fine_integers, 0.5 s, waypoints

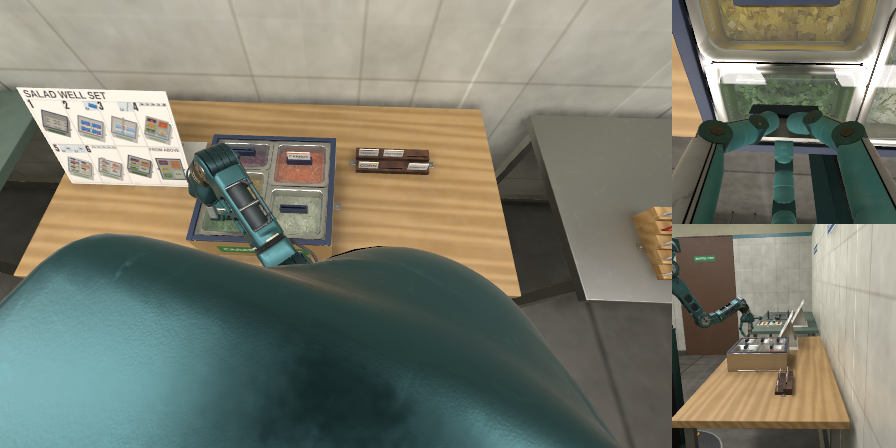R 241 455 168, -7 2 -100, -4 -100 -1, 13, tips 0 -14 153, 11 6 152, -16 9 153. Base. Camera 82 29 846, 35 20 -91, 49 -87 0
24122,45521,16826,-31248,673,1076,1330,0,-1449,15281,1070,618,15182,-1559,900,15296,0,0,0

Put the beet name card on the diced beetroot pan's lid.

24204,45474,18166,-31250,673,1075,2221,0,-1944,15236,1635,982,15194,-1748,951,15276,-16,0,-5
